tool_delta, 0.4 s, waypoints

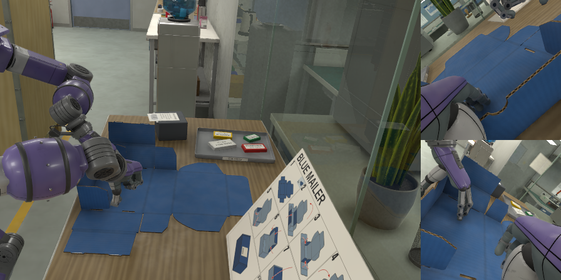R -175 561 830, 5 99 16, 28 -17 95, 30, tips 16 16 107, 16 78 107, 6 44 74, -10 40 66. L -282 619 1012, 1 100 0, -99 1 12, 96, tips 15 8 122, 21 -106 124, 4 -106 126, -12 -107 122. Base. Camera 636, 3 42 91, 100 -8 0

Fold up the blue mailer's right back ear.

R423476557506501496501t500500500i500500501m500500500r500500499 L498501512494500500499t500500500i500501500m500494500r500501500 B500500500
